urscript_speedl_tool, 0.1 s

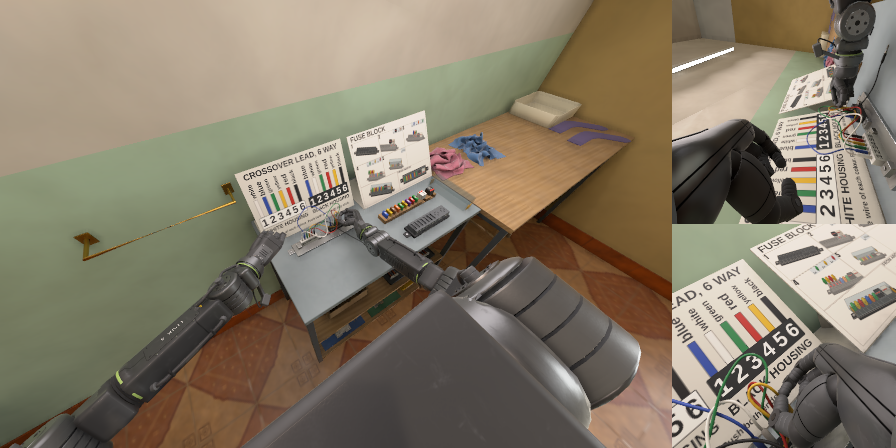R 9 635 569, -91 27 32, 33 -1 94, 0, tips 16 33 90, 16 44 91, 6 37 54, -8 34 49, -18 34 44. L -177 527 374, -17 63 76, -66 50 -56, 6, tips 15 -26 90, 15 -53 92, 5 -37 62, -8 -34 56, -18 -33 49. Base. Head -34 50. Camera 700, 0 77 64, 100 0 0

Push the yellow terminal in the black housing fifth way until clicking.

speedl(in_tool([-0.014, -0.001, -0.001, 0.00, 0.00, 0.00]), a=5) # right
rq_move(254) # right
set_thumb([0.000, 0.000, 0.000]) # right
set_index([0.000, 0.000, 0.000]) # right
set_middle([0.000, 0.000, 0.000]) # right
set_ring([0.001, 0.011, 0.014]) # right
set_little([-0.002, -0.002, 0.014]) # right
speedl(in_tool([-0.002, 0.003, -0.001, 0.00, 0.00, 0.00]), a=5) # left
rq_move(234) # left
set_thumb([0.000, 0.000, 0.000]) # left
set_index([0.000, 0.000, 0.000]) # left
set_middle([0.000, 0.000, 0.000]) # left
set_ring([0.000, 0.000, 0.000]) # left
set_little([0.000, 0.000, 0.000]) # left
set_base([0.000, 0.000, 0.00])
set_head([0.00, 0.00])
